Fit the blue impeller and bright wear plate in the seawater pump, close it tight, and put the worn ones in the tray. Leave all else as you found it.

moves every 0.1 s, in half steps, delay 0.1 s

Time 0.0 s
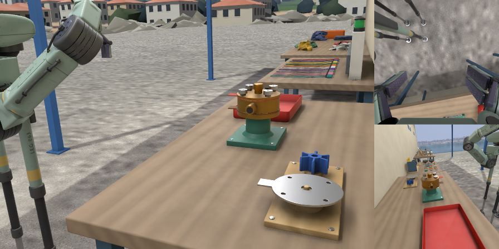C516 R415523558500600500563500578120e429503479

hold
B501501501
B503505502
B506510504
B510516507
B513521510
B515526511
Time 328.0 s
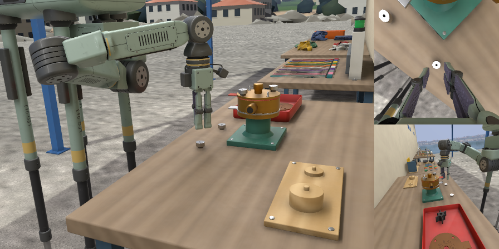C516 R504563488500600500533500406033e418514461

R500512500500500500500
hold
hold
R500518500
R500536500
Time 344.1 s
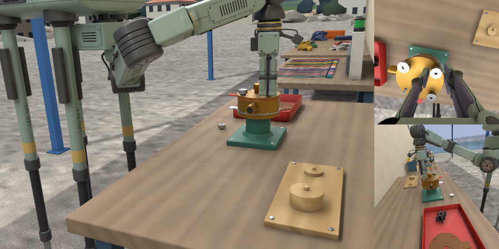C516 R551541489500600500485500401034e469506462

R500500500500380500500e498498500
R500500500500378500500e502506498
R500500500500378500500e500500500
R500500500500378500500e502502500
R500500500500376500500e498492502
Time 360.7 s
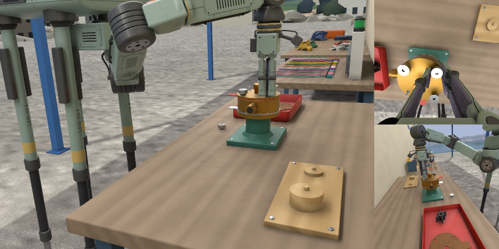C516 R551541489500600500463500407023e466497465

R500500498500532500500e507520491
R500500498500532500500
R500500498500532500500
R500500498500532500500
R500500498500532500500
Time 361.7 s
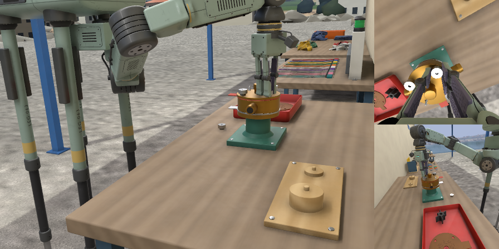C516 R551541489500600500419500441023e467499464

hold
hold
hold
R500500498500498500510
hold
hold
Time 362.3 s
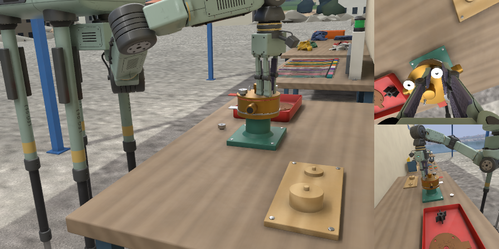C516 R551541489500600500423500437024e466498464

hold
R500500502
hold
R500496500
R500480500
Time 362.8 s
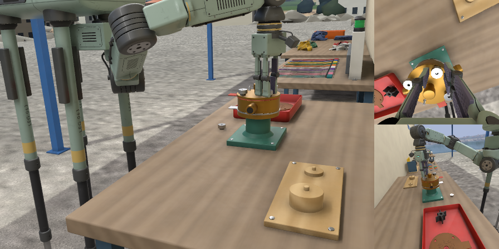C516 R551541489500600500423500436033e466498464

R497464504500496500500
R488456516500482500500
R475456535500466500500
R460456557500450500500
R445460577500436500500
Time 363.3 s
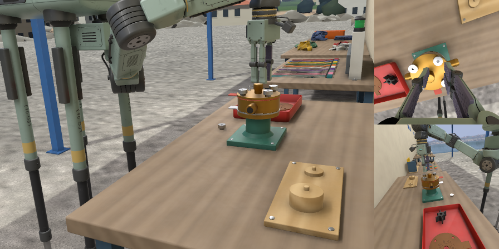C516 R548532494500600500435500424033e465495466

R437476586500432500500
R435496590500430502500
R437522588500430502500
R444546581502430502500
R452572568502428502500
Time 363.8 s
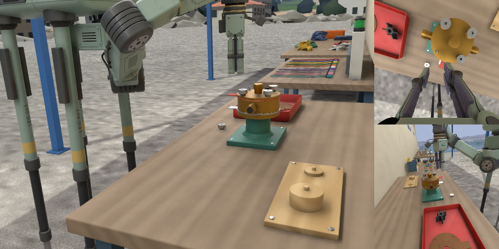C516 R531530516501600499492499400033e463497464

R462590553502430502500
R472604538502430500500e508554483
R482606526502432500500e504552484
R488596516500440500500e504546486
R495580509500450500500e499526492
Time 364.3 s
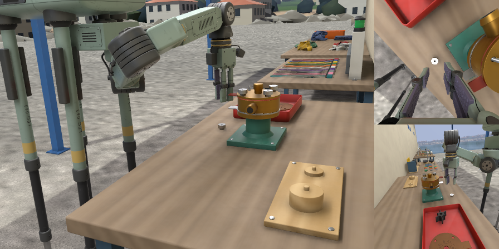C516 R523557528500600500557499418033e467513459

R497564504500460500500e497518495
R498542500502474500500e499522496
R498520500502486500500
R500506500
hold
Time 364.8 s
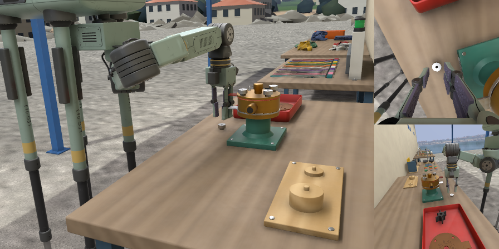C516 R523567528500600500574500432033e467517458

R500500500
R500504500
R500522500
R502538500
R502540498500502500500
R500532500
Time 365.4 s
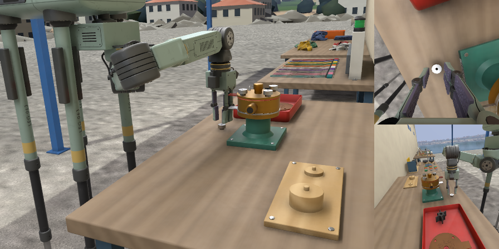C516 R523572528500600500573500432033e467519458

R498518500
hold
hold
R500498500500500500485
hold
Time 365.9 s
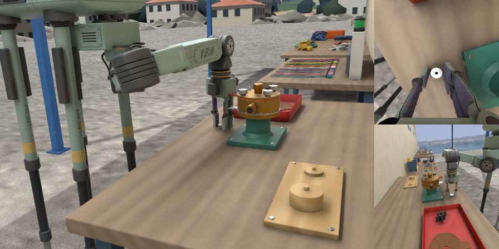C516 R523576528500600500573500432033e467521457

hold
hold
hold
hold
R500500500500500500493
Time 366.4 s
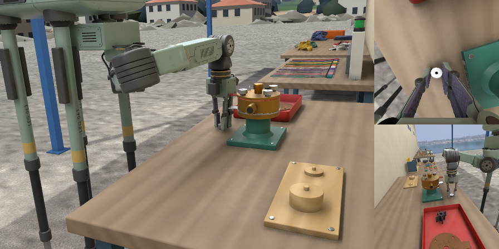C516 R523576528500600500573500432024e467521457

R502484500500486500504
R504458499500466500500
R507434493500440500500
R512418490500416500500e501466508
R518410484500404500500e494438515
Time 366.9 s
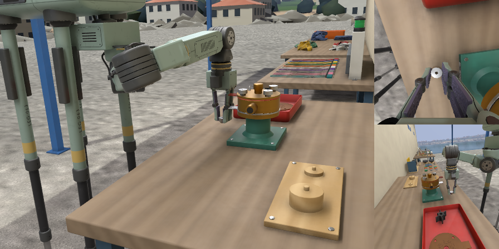C516 R524568528500600500587500451024e468520458

R523408483498400500500e500442516
R525412481500400500500e506456515
R527414478500400502500e508460515
R530416476498400500500e514466516
R532418474498402500500e514466516
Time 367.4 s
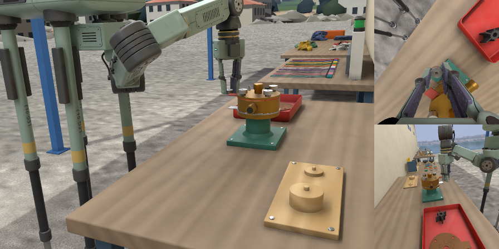C516 R530544523500600501592500538024e468507461

R539420469500400500500e522472517
R544428464500400500500e524476518
R543466466498400500500e516484512
R534522473498406498500e512514498
R523554481498420498500e504528488
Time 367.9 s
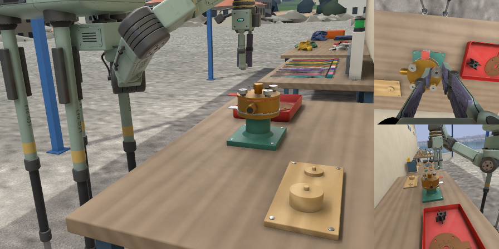C516 R540526515500600501527500596024e473500465

R512556490500440500500e493520489
R502536498500466500500e493508495
hold
R500504500
R500500500500500500500
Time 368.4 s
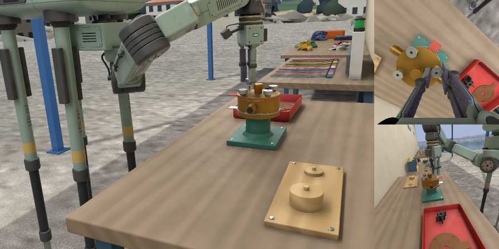C516 R543536512500600500481500598024e473505464

hold
hold
R502500500
R502504500
R502508502
R500510502
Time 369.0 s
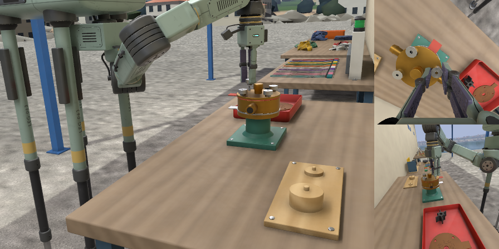C516 R543537512500600500481500598024e473505464

R500510500
R500510498
R500512500
R500510500
R500510500
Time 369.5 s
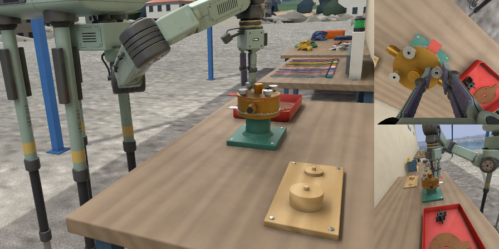C516 R543540512500600500481500598024e473506463

R502506500
R500500500
hold
hold
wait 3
R502500500500510500500
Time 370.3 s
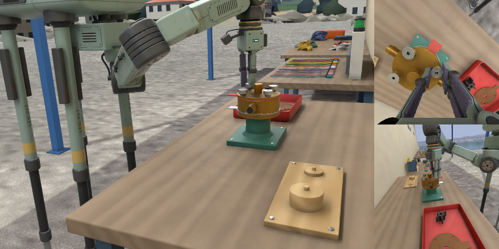C516 R543540512500600500481500598024e473506463

R502500500500528500500
R502500500500566500500
R502500500500600500500
R500500500500616500500
R500500500500622500500e484470510
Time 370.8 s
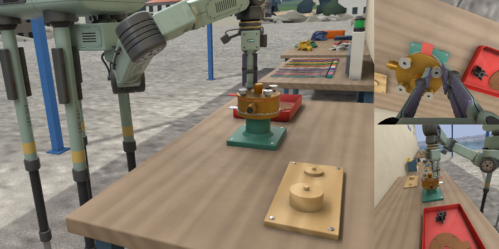C516 R543540512500600500536500593024e469499465

R500500500500620500500e498494502
R502500500500620500500e495492503
R502500500500618500500e497494504
R502500500500620500500e502502500
R502500500500622500500e502500500
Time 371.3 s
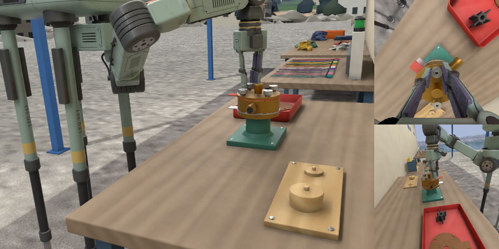C516 R543540512500600500598500521024e468497466

R502500500500622500500e502498500
R502500500500624500500e504504499
R502500500500622500500e504502501
R502500500500622500500e502498502
R502500500500618500500e504504499
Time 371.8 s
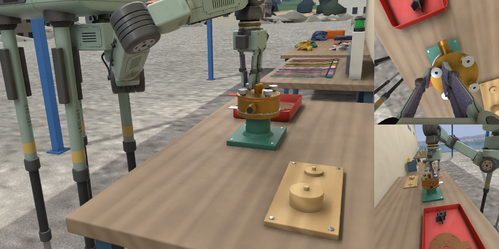C516 R543540512500600500561500421024e468497465

R502500500500622500500e500496502
R504500501500620500500e499494504
R502500498500622500500e502502500
R502500498500620500500e502502500
R502500498500622500500e500498500
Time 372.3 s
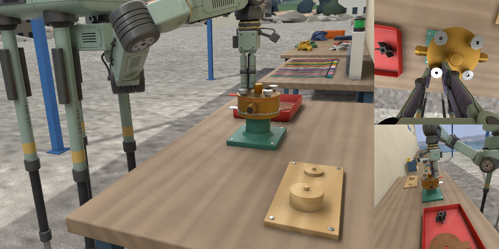C516 R543540512500600500458500409024e468497466

R502500498500622500500e502504498
R502500498500618500500e502504498
R502500498500620500500e498496502
R502500498500622500500e498496502
R502500498500612500500e495490503
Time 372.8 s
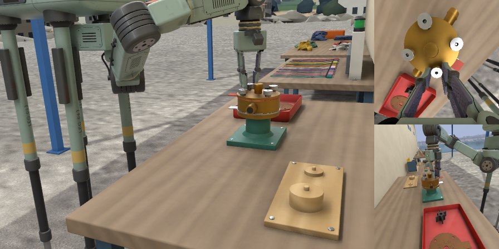C516 R543540513500600500400500498024e468497466

R500500498500572500500
R500500498500530500500
hold
hold
R500500498500488500510
